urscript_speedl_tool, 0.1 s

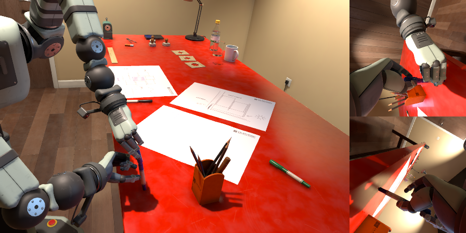R -69 458 505, 86 40 34, -35 -3 94, 15, tips 13 20 105, 13 59 106, 5 36 62, -9 34 56. L -64 399 506, 49 87 4, -26 11 96, 2, tips 13 -29 104, 13 -50 105, 6 -38 52, -8 -37 46. Camera 525, 4 50 87, 100 -7 0

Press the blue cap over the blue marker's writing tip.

speedl(in_tool([-0.002, -0.002, 0.030, 0.00, 0.00, 0.00]), a=5) # right
rq_move(205) # right
set_thumb([0.000, 0.000, 0.000]) # right
set_index([0.000, 0.000, 0.000]) # right
set_middle([0.000, 0.000, 0.000]) # right
set_ring([0.000, 0.000, 0.000]) # right
speedl(in_tool([0.000, 0.000, 0.000, 0.00, 0.00, 0.00]), a=5) # left
rq_move(254) # left
set_thumb([0.000, 0.000, 0.000]) # left
set_index([0.000, 0.000, 0.000]) # left
set_middle([0.000, 0.000, 0.000]) # left
set_ring([0.000, 0.000, 0.000]) # left
